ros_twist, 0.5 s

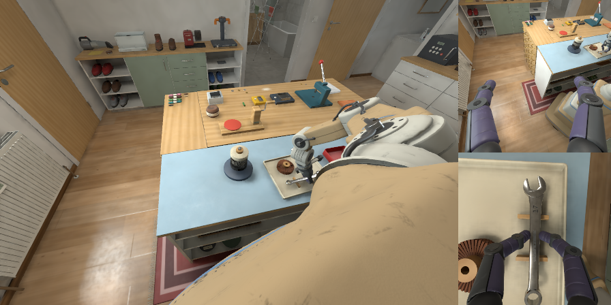R 141 -630 892, -19 -39 -90, -90 43 0, 12, tips 0 -14 146, 0 14 147. L 296 492 1345, 55 -66 -51, -73 -68 8, 126, tips 0 75 146, 0 -74 147. Base. Head -42 48. Camera 56 -27 1586, 50 -46 -74, -67 -74 1

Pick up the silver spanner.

right_twist: {linear: {x: 0.044, y: 0.006, z: 0.086}, angular: {x: 0.00, y: 0.00, z: 0.12}}
right_gripper: {position: 0.000}
right_thumb: {thumb_x: 0.000, thumb_y: 0.000, thumb_z: 0.000}
right_index: {index_x: 0.000, index_y: 0.000, index_z: 0.000}
left_twist: {linear: {x: 0.000, y: 0.000, z: 0.000}, angular: {x: 0.00, y: 0.00, z: 0.00}}
left_gripper: {position: 0.126}
left_thumb: {thumb_x: 0.000, thumb_y: 0.000, thumb_z: 0.000}
left_index: {index_x: 0.000, index_y: 0.000, index_z: 0.000}
cmd_vel: {linear: {x: 0.000, y: 0.000}, angular: {z: 0.000}}
head: {pan: 0.00, tilt: 0.00}
